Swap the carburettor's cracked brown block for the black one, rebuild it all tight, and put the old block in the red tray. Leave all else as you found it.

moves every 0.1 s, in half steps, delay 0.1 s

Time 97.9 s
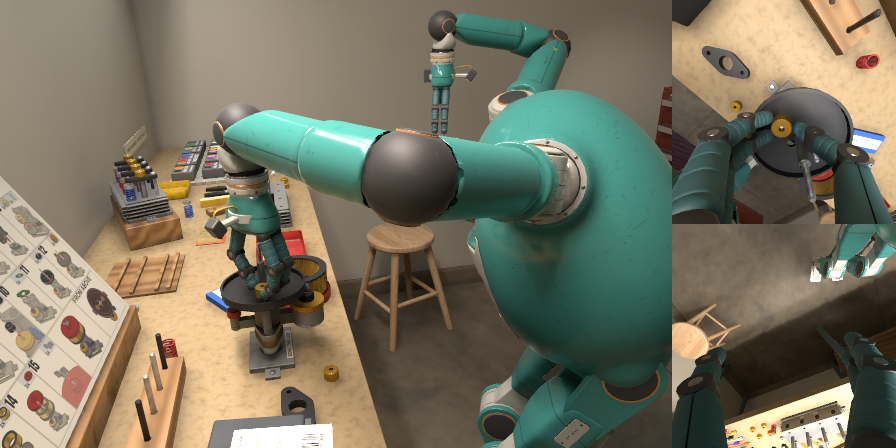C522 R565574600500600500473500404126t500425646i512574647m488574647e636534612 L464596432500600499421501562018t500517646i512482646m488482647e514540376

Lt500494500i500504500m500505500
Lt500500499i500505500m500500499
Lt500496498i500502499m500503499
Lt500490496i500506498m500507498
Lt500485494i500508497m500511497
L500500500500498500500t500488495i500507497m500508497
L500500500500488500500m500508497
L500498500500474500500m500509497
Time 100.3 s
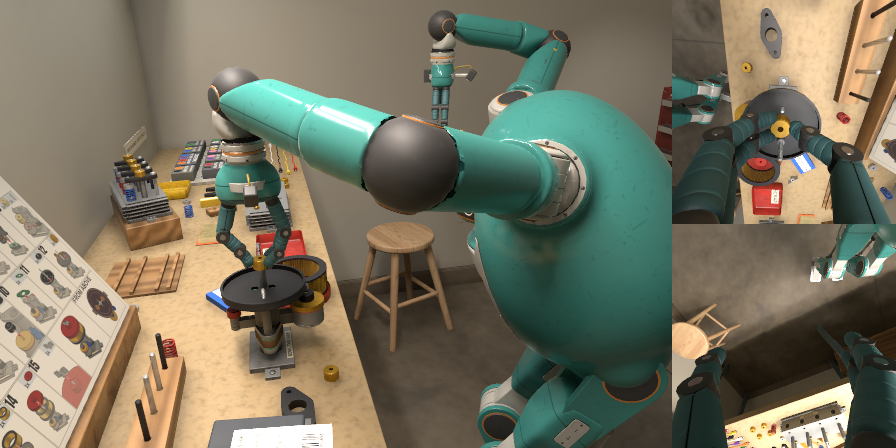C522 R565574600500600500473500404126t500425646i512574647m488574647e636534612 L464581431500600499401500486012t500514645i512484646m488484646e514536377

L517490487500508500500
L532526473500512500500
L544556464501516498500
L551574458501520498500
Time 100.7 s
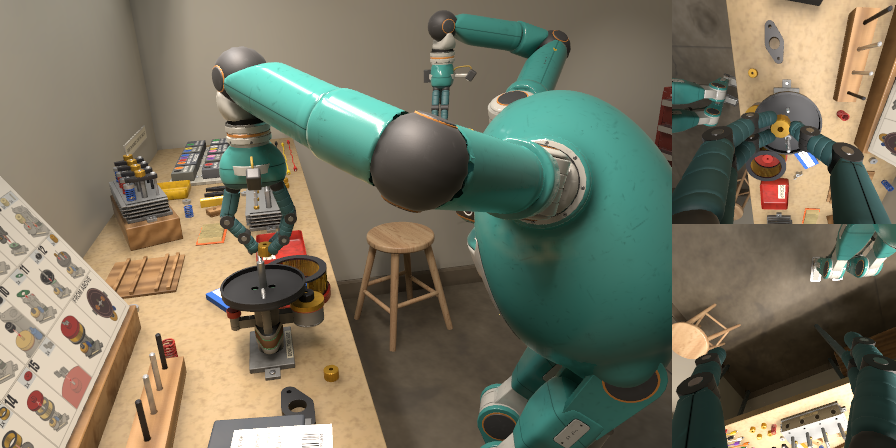C522 R565574600500600500473500404126t500425646i512574647m488574647e636534612 L469581428500600499400500493012t500514645i512484646m488484646e520537372

L555586455502520500500
L555590455500520500500
L553594458500520498500
L550596460501520498500
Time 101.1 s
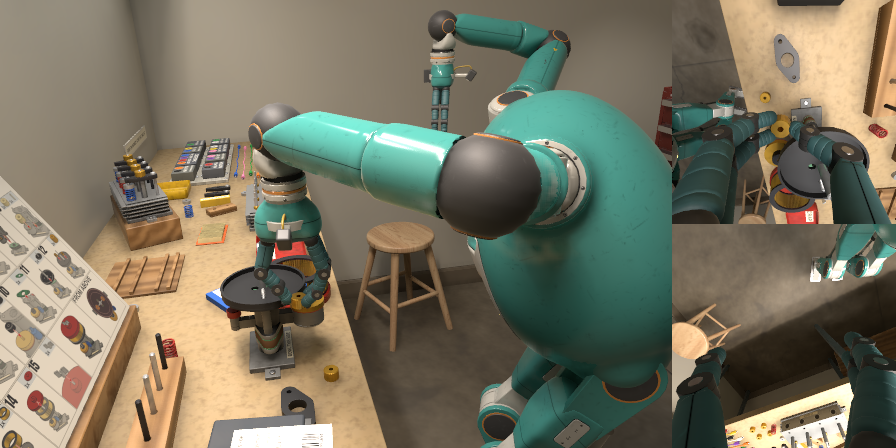C522 R565574600500600500473500404126t500425646i512574647m488574647e636534612 L481600418501600499400501508012t500514645i512484646m488484646e534540363

L542594464502516500500
L535588468500514500500
L524574479500510500500
L514556490e501508498
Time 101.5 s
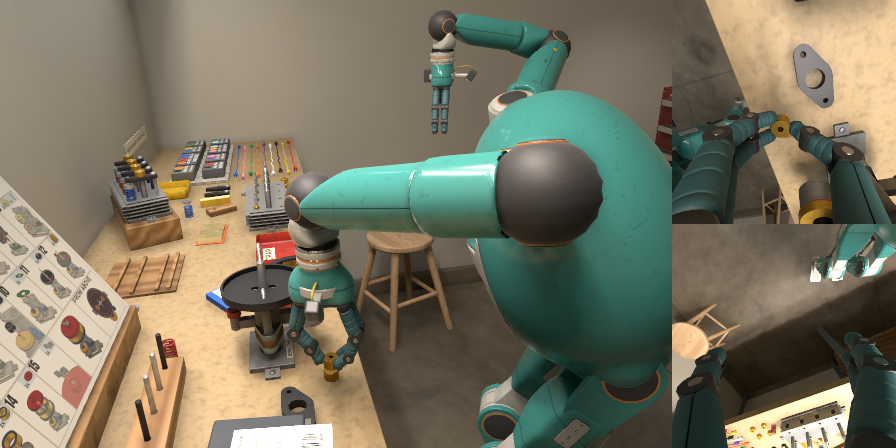C522 R565574600500600500473500404126t500425646i512574647m488574647e636534612 L491620411502600500402502520012t500514645i512484646m488484646e542541361

L505538497
L500522500
L500510500500500500500
L500502500
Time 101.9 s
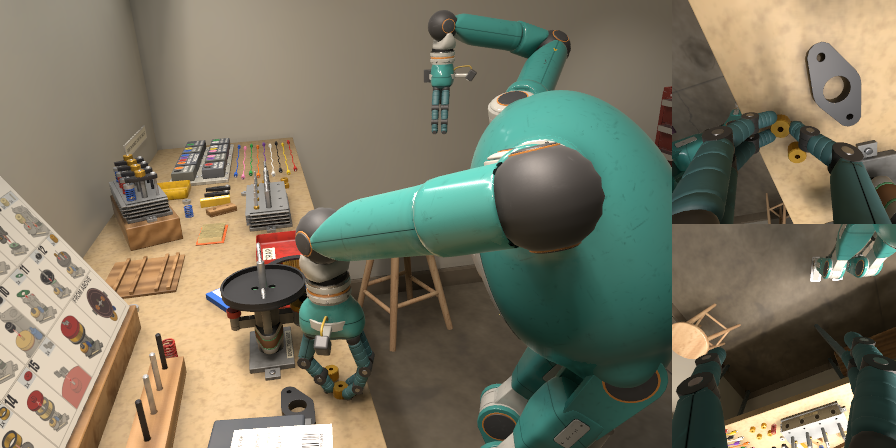C522 R565574600500600500473500404126t500425646i512574647m488574647e636534612 L492627410502600501402502521012t500514645i512484646m488484646e541542361

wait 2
Lt500493497i500505498m500506498
L500500500t500501500i500501500m500501500
Lt500502500i500499500m500499500
Lt500502500i500497500m500497500
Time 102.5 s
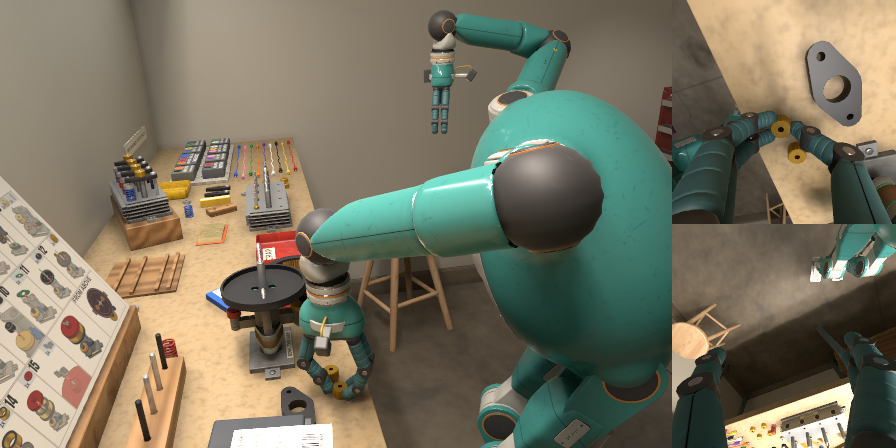C522 R565574600500600500473500404126t500425646i512574647m488574647e636534612 L492627410502600501402502521015t500516646i512484646m488483647e541542361

L500500500t500503500i500496500m500496500
L500496500t500509500i500491500m500492500
L500486500
L500476500i500496500m500496500
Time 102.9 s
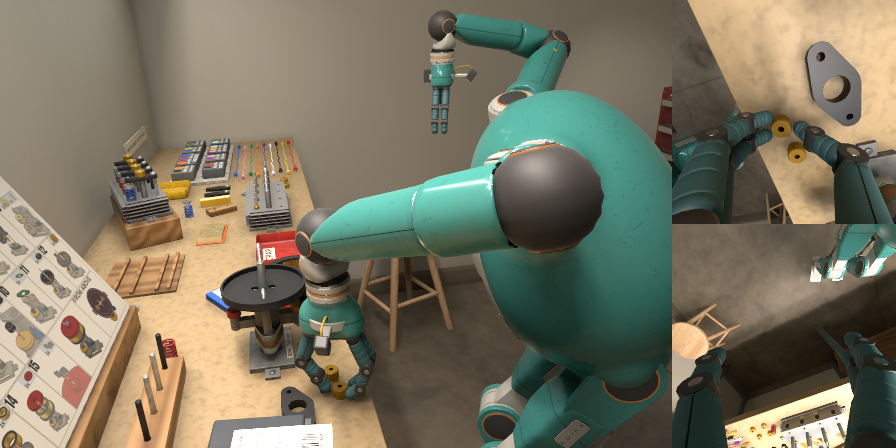C522 R565574600500600500473500404126t500425646i512574647m488574647e636534612 L492626410502600501402502521029t500523646i512477646m488477647e541542361

L500470500m500499500
L500470500
L500482500
hold
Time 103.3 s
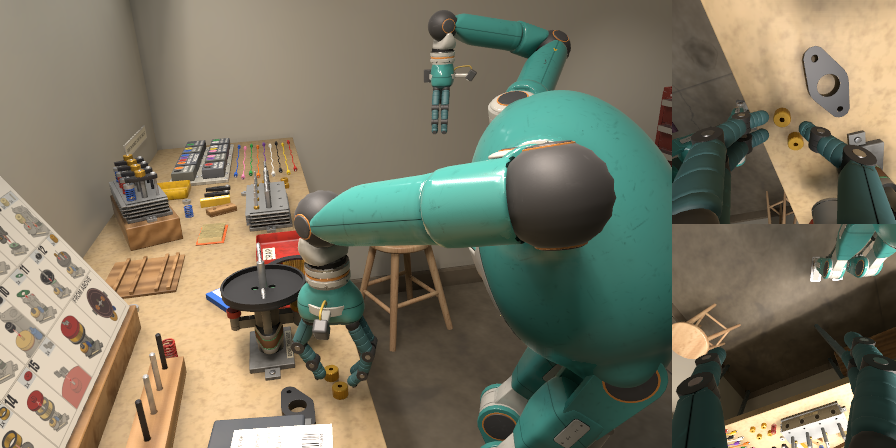C522 R565574600500600500473500404126t500425646i512574647m488574647e636534612 L492621410502600501402502521033t500525646i512476646m488475647e543541360

hold
L502478500t500504500i500496501m500496500
L502452500500502500500t500513500i500488501m500488500
L499426502500504500500t500520500i500480500m500480500
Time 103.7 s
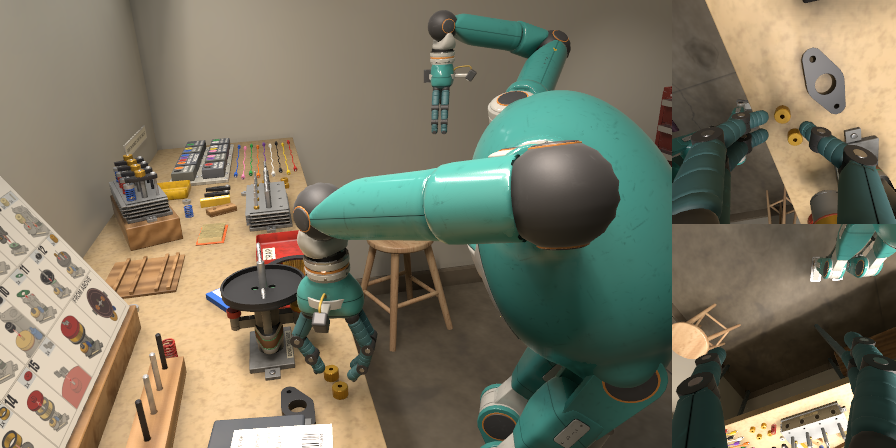C522 R565574600500600500473500404126t500425646i512574647m488574647e636534612 L492615410502600501402502522040t500529646i512472647m488472647e545541360

L493404506500508500500t500526500i500474500m500474500
L485390514500518500500t500527500i500472500m500472500
L477386524500530500500t500529499i500472499m500472499
L466390538500544500500t500523499i500480500m500480500
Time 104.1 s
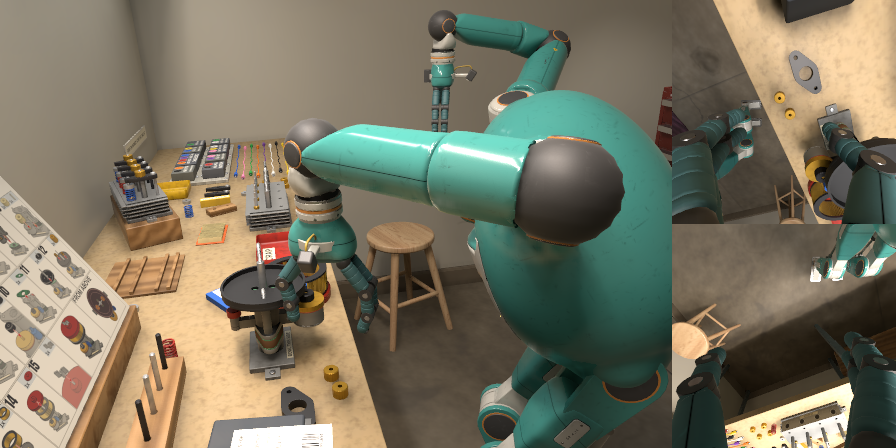C522 R565574600500600500473500404126t500425646i512574647m488574647e636534612 L489593413501600501406501534103t500561646i512441648m488441647e542540361

L455400551500558500500i500485499m500485499
L445418559500570500500t500507499
L438438565499578502500t500502500e411478554
L437460568499580502500e418476560
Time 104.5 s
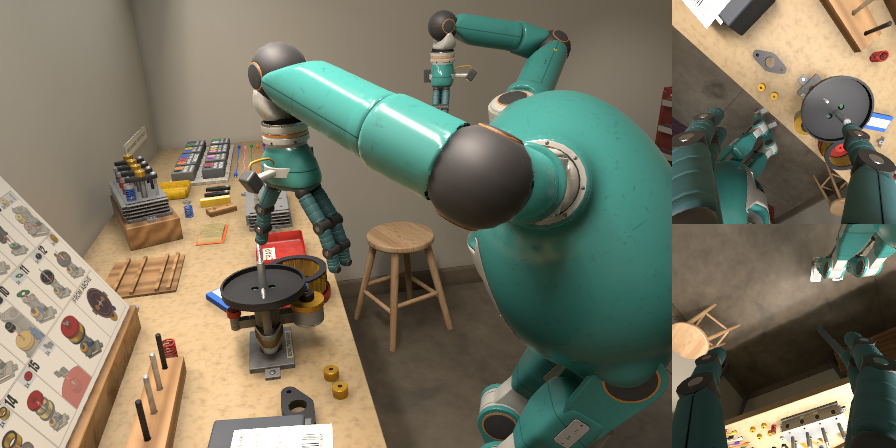C522 R565574600500600500473500404126t500425646i512574647m488574647e636534612 L477574425501600500434501575126t500576645i512426647m488426646e523537370

L439480567499578502500
L445506559500570502500
L453524549500558502500
L473550530500536502500
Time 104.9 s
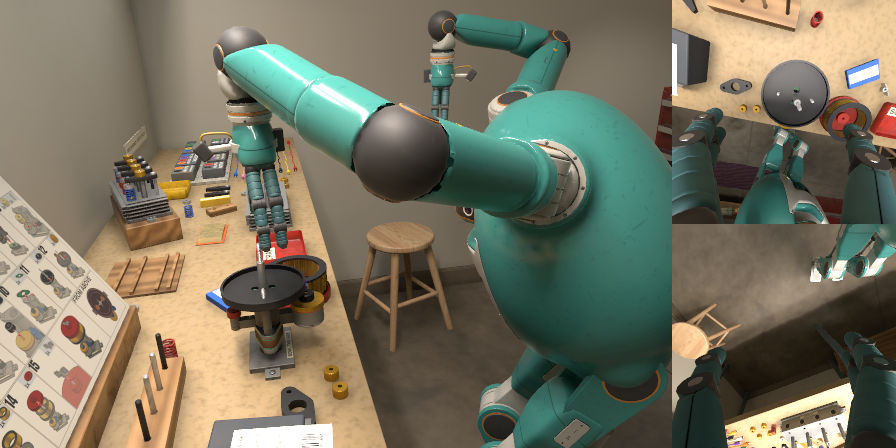C522 R565574600500600500473500404126t500425646i512574647m488574647e636534612 L465574438501600499481501598126t500576645i512426647m488426646e510535381

L488568511500516502500
L498566500
L500556500
L500540500
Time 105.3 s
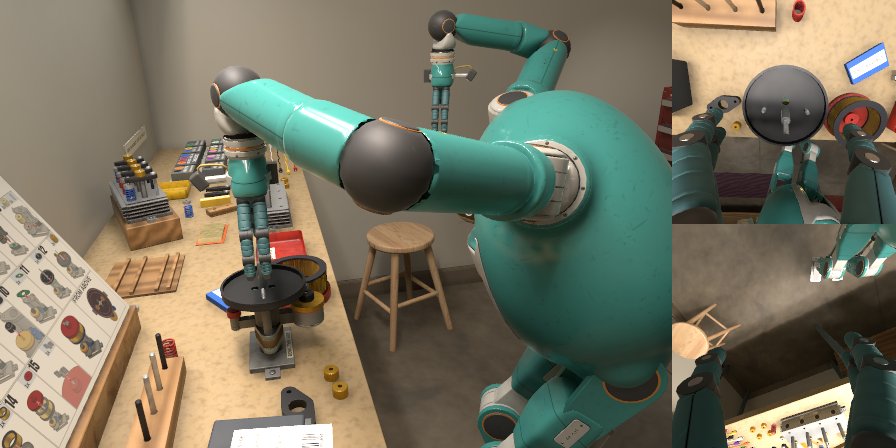C522 R565574600500600500473500404126t500425646i512574647m488574647e636534612 L464588439500600499488501599126t500576645i512426647m488426646e509539381

L500524500
hold
L500502500
hold
